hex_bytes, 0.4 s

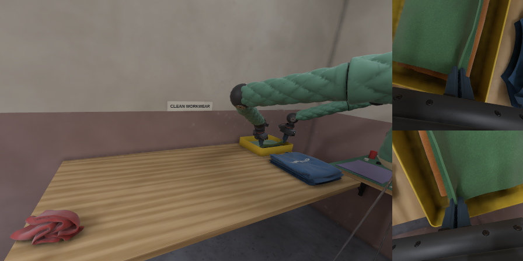R 772 453 1388, -6 99 13, -40 -14 91, 3. L 541 454 1286, 32 90 30, 43 15 -89, 3. Base. Camera 531, 2 28 96, 100 -7 0

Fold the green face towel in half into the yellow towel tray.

8007C5856800800800FC57DF8328487F28107F8FA8800800800
